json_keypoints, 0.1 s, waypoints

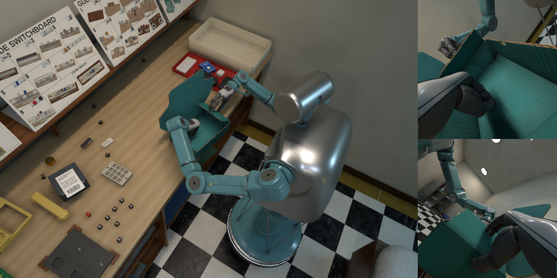R 507 -121 901, 14 70 -71, 14 69 71, 66, tips 15 6 124, 20 88 125, 4 86 125. L 554 21 817, 10 -10 -99, 19 98 -8, 0, tips 15 -43 123, 21 -49 125, 7 -47 124. Base. Camera 121 792 2017, 23 -53 -81, -86 -50 8
{"right": {"points": [490.3, -204.8, 985.2, 500.7, -151.0, 870.2, 512.5, -91.8, 930.8], "thumb": [14.9, 6.4, 124.4], "index": [20.5, 87.8, 125.4], "middle": [4.3, 86.0, 124.8]}, "left": {"points": [542.6, 33.1, 936.3, 556.4, 31.2, 816.7, 552.6, 11.6, 818.2], "thumb": [15.3, -43.0, 123.3], "index": [21.1, -49.1, 124.6], "middle": [7.4, -47.2, 123.8]}, "base": [0.0, 0.0, 0.000]}

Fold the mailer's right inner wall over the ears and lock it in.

{"right": {"points": [491.8, -204.6, 983.8, 501.7, -152.6, 867.2, 514.3, -90.2, 930.7], "thumb": [14.9, 3.4, 124.4], "index": [21.5, 89.8, 125.4], "middle": [4.3, 91.0, 125.8]}, "left": {"points": [542.6, 32.1, 925.3, 555.4, 30.5, 805.5, 551.6, 10.9, 807.1], "thumb": [20.0, -74.8, 105.8], "index": [18.8, -27.8, 113.0], "middle": [5.2, -39.7, 119.1]}, "base": [0.1, 0.5, 0.000]}
